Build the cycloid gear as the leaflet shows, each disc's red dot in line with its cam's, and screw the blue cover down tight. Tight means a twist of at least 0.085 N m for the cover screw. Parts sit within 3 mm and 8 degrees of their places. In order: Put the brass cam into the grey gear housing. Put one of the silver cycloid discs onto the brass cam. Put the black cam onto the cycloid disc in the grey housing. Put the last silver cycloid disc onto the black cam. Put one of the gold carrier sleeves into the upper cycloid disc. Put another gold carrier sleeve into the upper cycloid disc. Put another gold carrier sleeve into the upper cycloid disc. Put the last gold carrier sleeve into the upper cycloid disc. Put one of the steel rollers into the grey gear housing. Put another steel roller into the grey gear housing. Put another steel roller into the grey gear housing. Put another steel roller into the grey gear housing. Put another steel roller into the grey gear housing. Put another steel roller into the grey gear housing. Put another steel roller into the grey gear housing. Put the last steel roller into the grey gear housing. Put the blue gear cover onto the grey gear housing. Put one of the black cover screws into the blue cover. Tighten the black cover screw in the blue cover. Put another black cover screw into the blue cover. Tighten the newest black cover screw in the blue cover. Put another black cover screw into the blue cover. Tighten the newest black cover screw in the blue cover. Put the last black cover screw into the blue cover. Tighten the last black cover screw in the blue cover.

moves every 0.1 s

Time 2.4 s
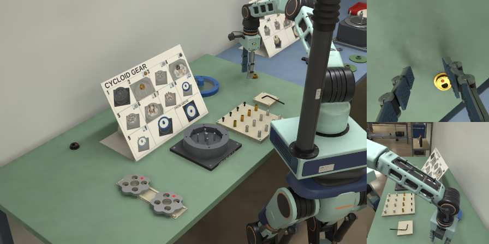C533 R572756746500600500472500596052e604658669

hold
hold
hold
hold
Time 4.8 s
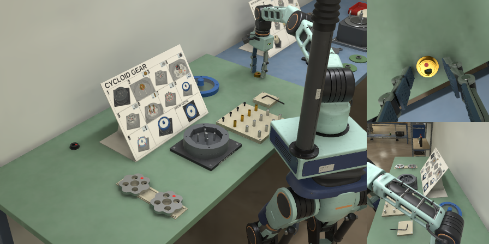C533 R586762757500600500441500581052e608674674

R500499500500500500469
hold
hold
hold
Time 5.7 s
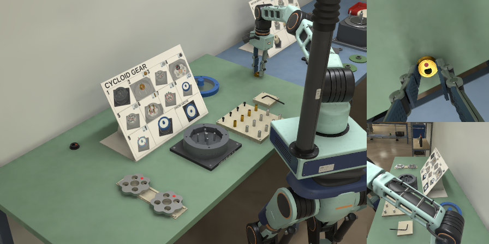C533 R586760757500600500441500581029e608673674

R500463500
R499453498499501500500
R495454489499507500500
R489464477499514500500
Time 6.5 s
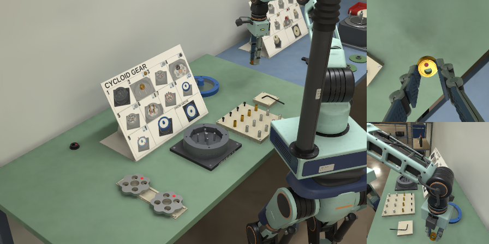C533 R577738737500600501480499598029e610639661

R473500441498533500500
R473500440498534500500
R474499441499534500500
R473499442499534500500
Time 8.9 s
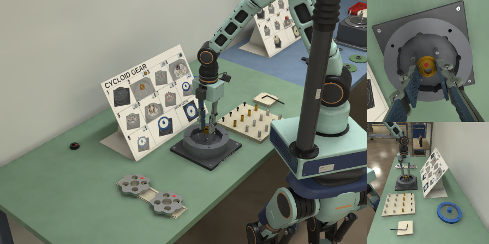C533 R520743615500600499577499437029e575607599

R500503500
R500506500501500500500
R500508500
R500506500
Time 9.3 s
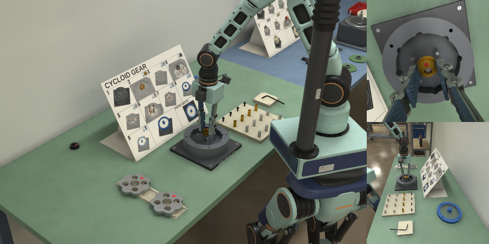C533 R520745615500600500577500437029e573608599

R501504501
hold
hold
R501509500
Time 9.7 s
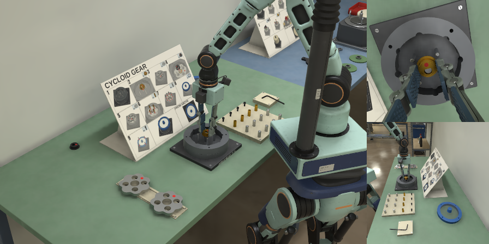C533 R520746615500600500577500437029e573608599

R501517500
R501519500
R501515500
R501508500
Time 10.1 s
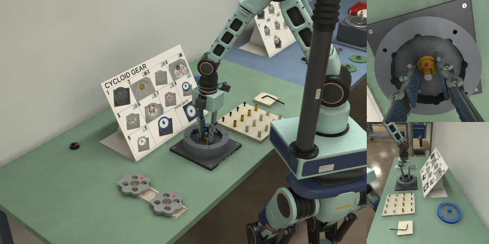C533 R520753615500600500577500437029e568612601

hold
hold
R501501500500500500517
hold
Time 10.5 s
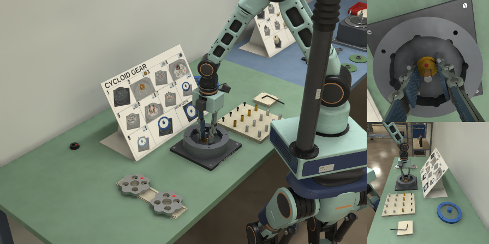C533 R520754615500600500577500437034e568612601

hold
hold
hold
hold
R499494500
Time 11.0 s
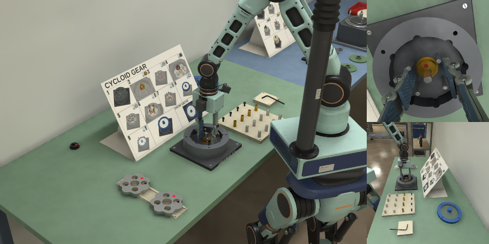C533 R520754615500600500577500437046e568612601

R499484500
R498473499500498500500
R495463496500495500500
R485467487500486499500
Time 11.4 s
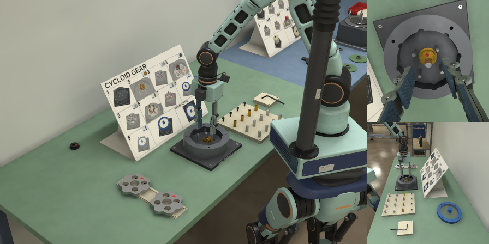C533 R519741614499600500581501441046e575607598

R471482474500473499500
R459495465500463499500e481510502
R455500460500458500500e474515503
R454500459499456501500e471518500
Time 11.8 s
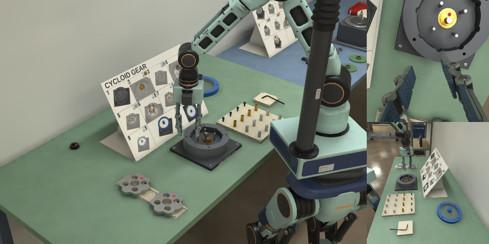C533 R501738599501600501600500494046e569610598

R454501458499456501500e470520498
R454501459500457501500e469523498
R453501459500457501500
R454500459500457501500
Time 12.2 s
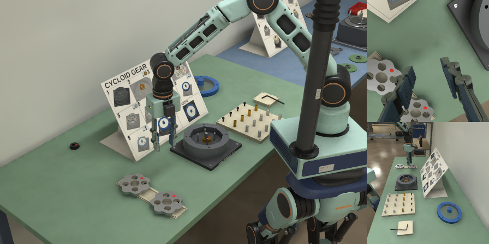C533 R481738581501600501583499556046e555621596

R454500459499456501500
R455501460499458501500
R459503464500462501500
R469511472500470501500
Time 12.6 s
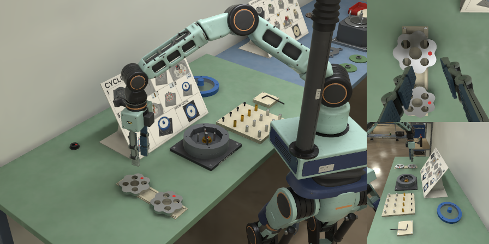C533 R463739565501600501536499593046e541636592

R481525483500482501500
R490531493500491501500
R496526498
R500517500
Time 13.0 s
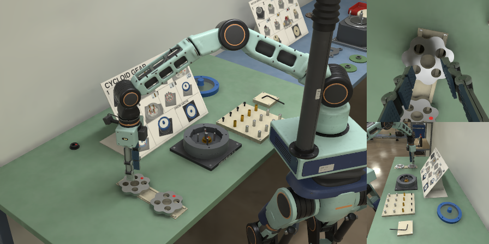C533 R459750561500600501524499597046e534647589

hold
hold
hold
R500500500
R500502500500500500540
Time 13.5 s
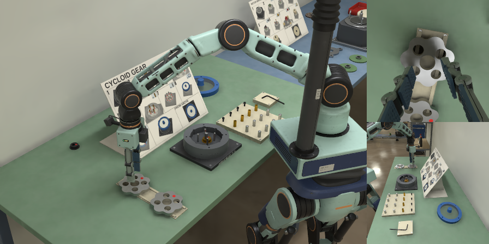C533 R459751562500600501525499597046e534647589

R500505500500500500540
R500508500500500500540
R500508500500500500540
R501508501500500500540
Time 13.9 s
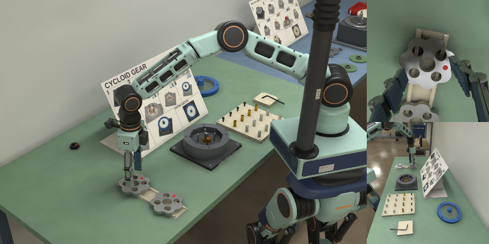C533 R459754562500600501524499597080e534648589

R501508501500500500540
R500509501500500500528
R500510500
R500512500
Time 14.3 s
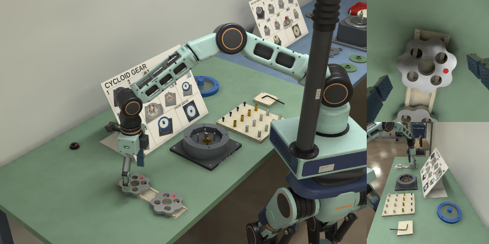C533 R459758562500600501524499597122e533650589

R500513501
R500510501
hold
hold
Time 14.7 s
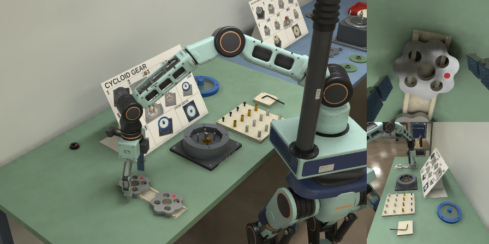C533 R459762562500600501524499597122e532652589

hold
R500500500500500500469
hold
hold
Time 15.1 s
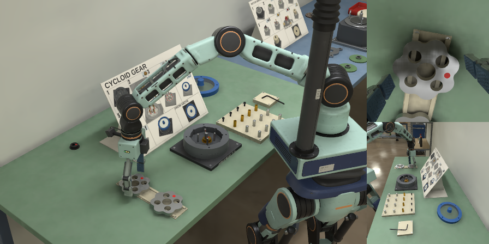C533 R459762562500600501524499597110e532652589

hold
hold
hold
R500494501
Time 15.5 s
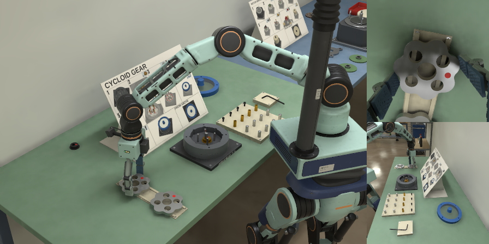C533 R459762562500600501524499597100e532652589

R500483501
R500467500
R500451500
R509451507
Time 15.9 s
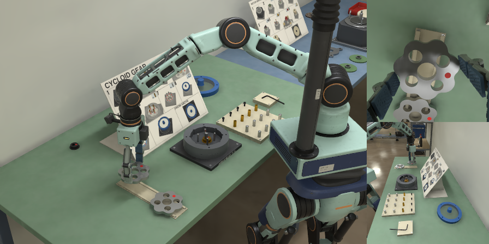C533 R459747563500600501525499597100e535645589

R524464520
R537479533
R545490541e533464531
R548497543e534468529
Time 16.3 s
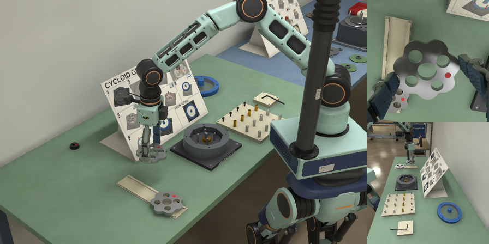C533 R476740577499600501524500597100e548629599

R549499543
R550498543
R549498543
R548498544
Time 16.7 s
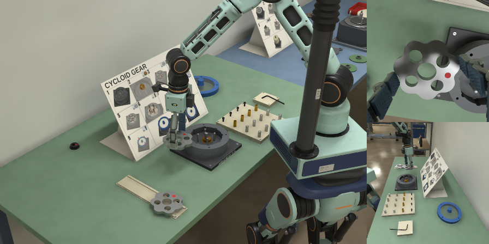C533 R497740596499600501524500597100e563617607

R549498544
R548500542
R545502540
R534507531
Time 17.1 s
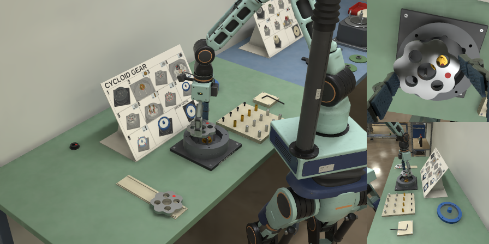C533 R517741614499600500525500597100e578609612

R519514518
R507514507
R502507501
hold
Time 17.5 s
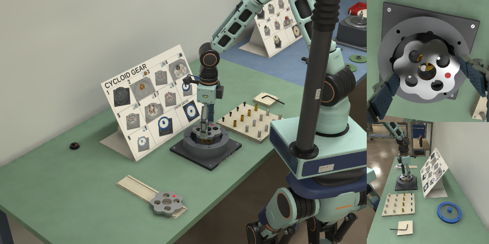C533 R521745616501600501525499597100e579610614

hold
hold
R499505499
R499511499
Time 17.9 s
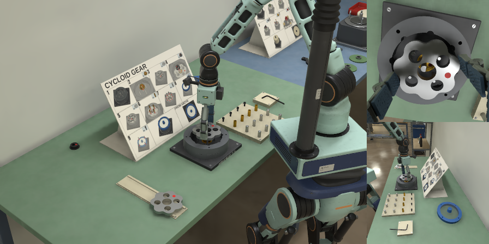C533 R521747616500600501525499597100e578610614

R500512499
R501509499
hold
R500500500
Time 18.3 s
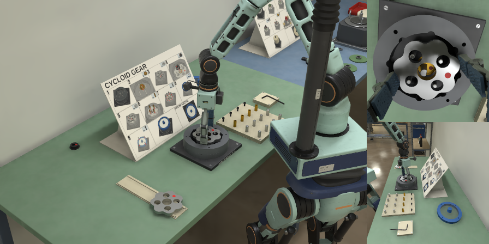C533 R521751616500600501525499597100e575612615

hold
hold
R500500500500500500510
R500500500500500500507
hold
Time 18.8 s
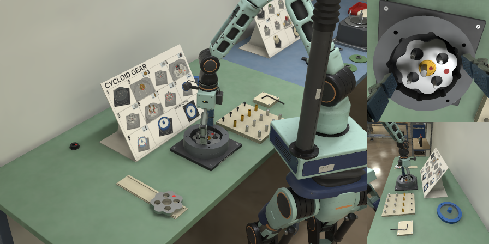C533 R521751616500600501525499597108e575612615

hold
hold
hold
R500492500
R500484500
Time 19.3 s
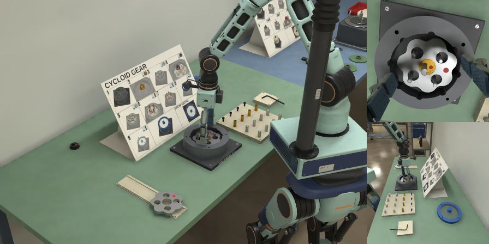C533 R520748616500600501525499597107e576612615

R500482500
R500486500
R500492501
hold
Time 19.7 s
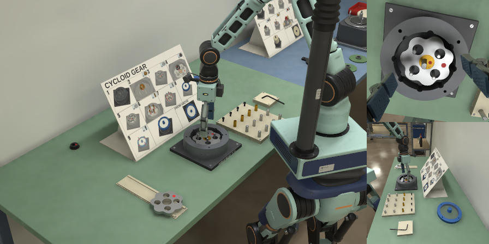C533 R521743616500600501525499597107e580609613

hold
hold
B500502502
B499505505
B499509508
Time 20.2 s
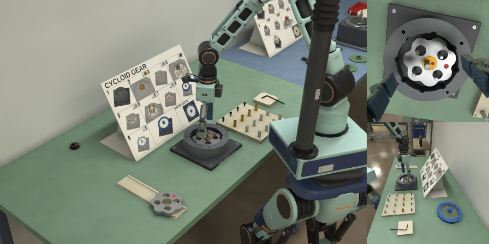C533 R519743615500600501524499597107e579609613

R500500499 B498512511
B497516514
B497519518
B497522521
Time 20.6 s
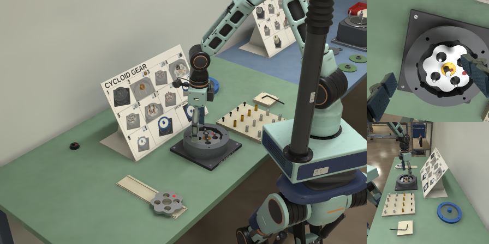C533 R511743607500600501519499598107e571609608

B496525523
B495528526
B495530528
B494532530
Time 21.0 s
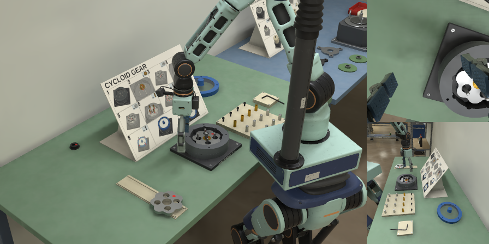C533 R498743593500600501511499599107e558609599

B494534532
B494535533
B494537534
B493538535
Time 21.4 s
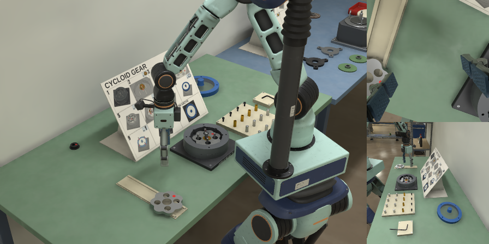C533 R483743574500600501501499600107e543609587

B493539537
B493539537
B493538536
B493538535
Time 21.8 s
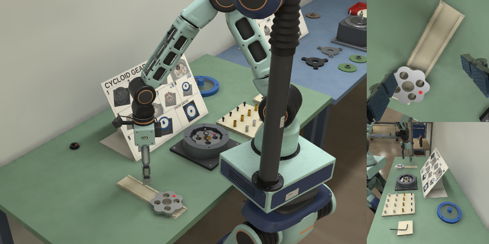C533 R469743551500600501490499600107e527609570

B493538535
B494536534
B494535533
B494533532
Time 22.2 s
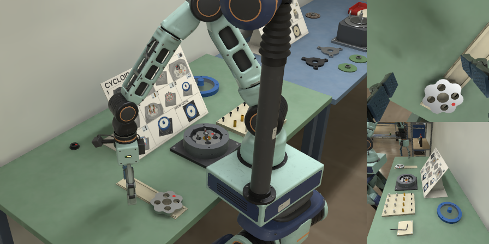C533 R458743529500600501480499598107e513609554

B494532530
B495530528
B496528525
B496525523
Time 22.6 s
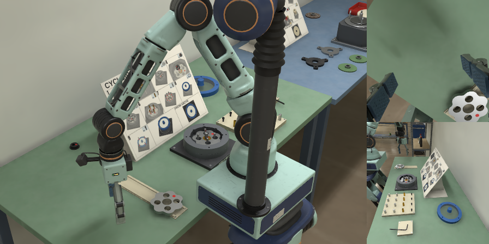C533 R451743510500600501472499596107e504609539

B496521520
B497518517
B498515515
B498512511
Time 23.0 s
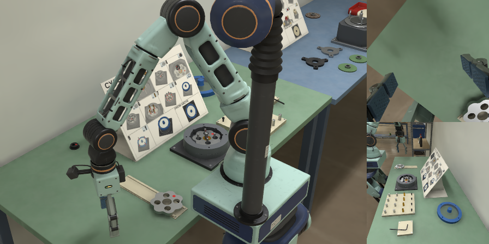C533 R447743498500600501467499594107e499609529

B499508508
B499505504
hold
hold
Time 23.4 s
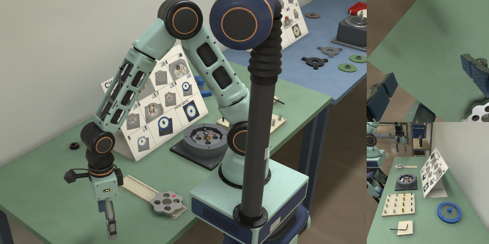C533 R447743496500600501466499594107e497609526

hold
hold
hold
R498491505500502500460
R495484514500505500460
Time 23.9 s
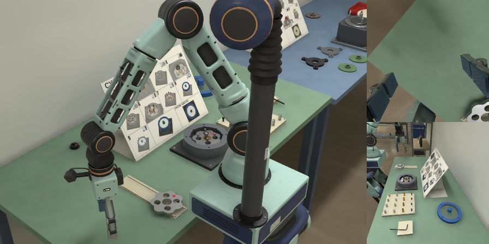C533 R447742497500600501467499595107e498609527

R488487531500511500460
R482496546500518500460
R477499556500522500463
R477500558500522500500
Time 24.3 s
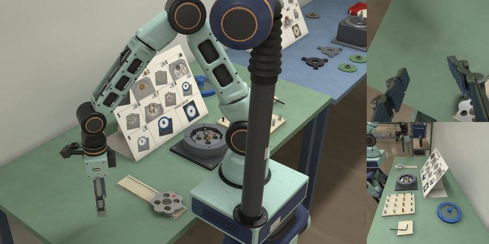C533 R440738514500600500491500600061e500608533

R477500557500522500500
R476501557501522500500
R475501557501522500500
R475500557501523500500
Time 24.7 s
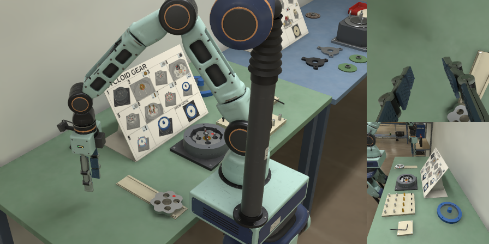C533 R429739539501600500524500597052e496612541

R475500557501522501500
R475500557501522501500
R476501556500522501500
R476501558500522501500
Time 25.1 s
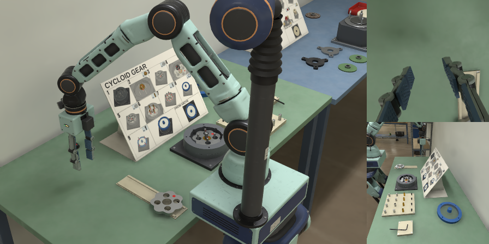C533 R419738564501600500555500584052e489619549

R477501558501522500500
R478500558501522500500
R479501557501522501500
R480501560501523501500
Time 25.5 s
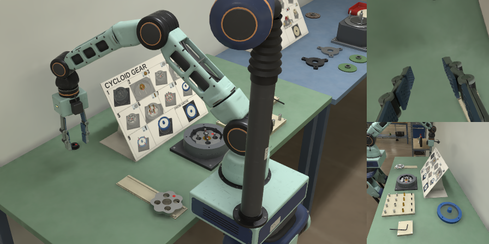C533 R409738589501600500579499561052e481631558

R482501560501522501500
R484502558501521501500
R487507554501520501500
R489515545501516501500
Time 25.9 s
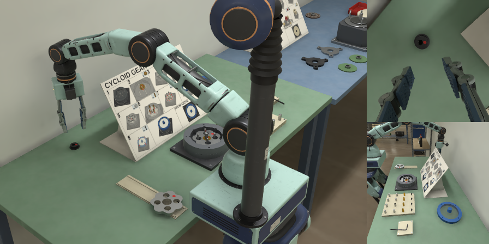C533 R403740614501600500594499533052e474650569

R493526527501510501500
R497532511
R498529502
R499522500
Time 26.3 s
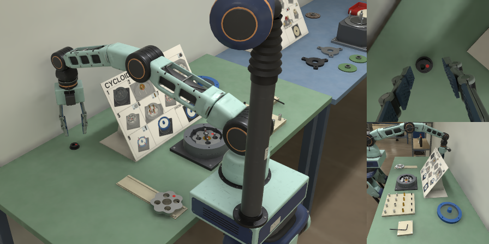C533 R401751621500600500597500524052e471663573

R500512500500500500500
R500504500
hold
hold
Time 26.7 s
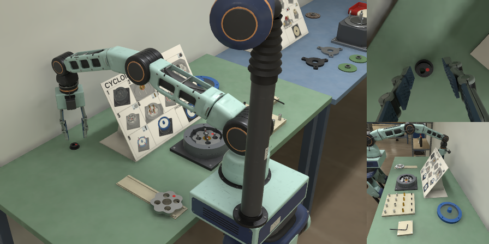C533 R401755621501600500597499524052e471665573

R496500494500503500500
R494502489500506500500
R495510490500505501500
R498517496500503501500
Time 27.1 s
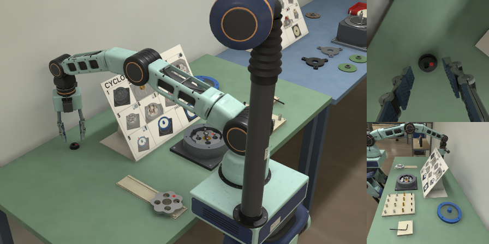C533 R399756618500600500598500519052e470664571

R500518499
R500513499
R500507500
hold
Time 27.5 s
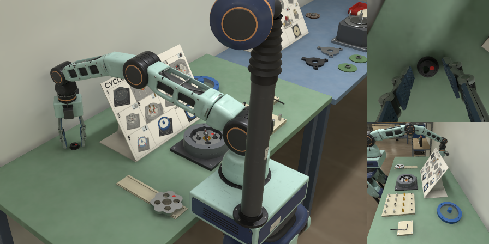C533 R399762618500600500598500517052e469667572

hold
hold
R500499500500500500469
hold
hold
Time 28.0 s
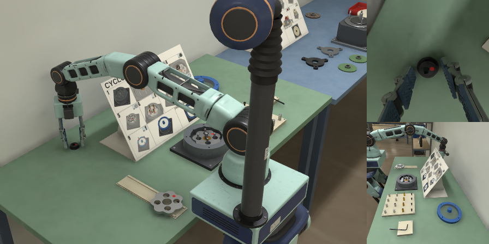C533 R399762618500600500598500517041e470667572

hold
hold
hold
R500494500
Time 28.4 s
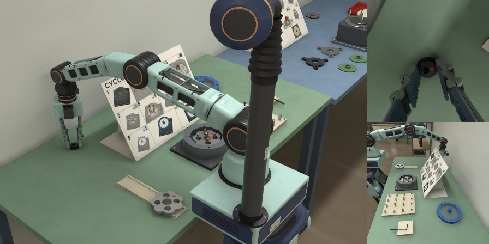C533 R399762618500600500598500517029e470667572

R500484500
R500469500
R500456500
R506453494500504499500
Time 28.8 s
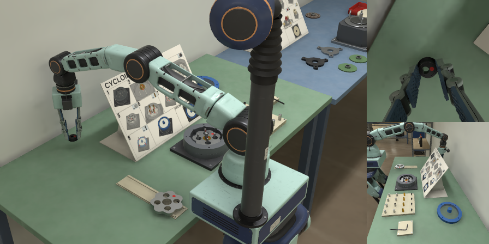C533 R399750618499600500598501517029e471660571

R517461485500510499500
R528476475500517500500e522442485
R538489467500522500500
R546497464499527499500
